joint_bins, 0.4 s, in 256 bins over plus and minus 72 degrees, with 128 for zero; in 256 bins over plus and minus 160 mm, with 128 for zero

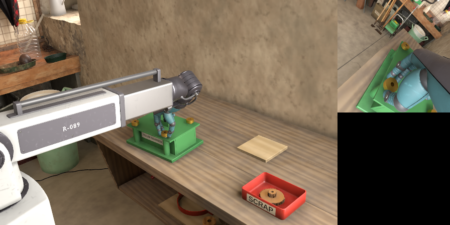R joints 11 85 160 37 -90 -97, 670 -13 105, 0 0 -100, 10 99 0, 21, tips 16 28 122, 24 63 123, 6 64 123, -8 29 64, -17 31 56. Torso joints 659. Base. Camera -258 -791 743, 70 57 -42, 60 -79 -7

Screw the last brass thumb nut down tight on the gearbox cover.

128 127 86 125 158 168 16 128 128 128 127 127 128 128 128 128 128 128 128 128 128 128 128 128 128 128
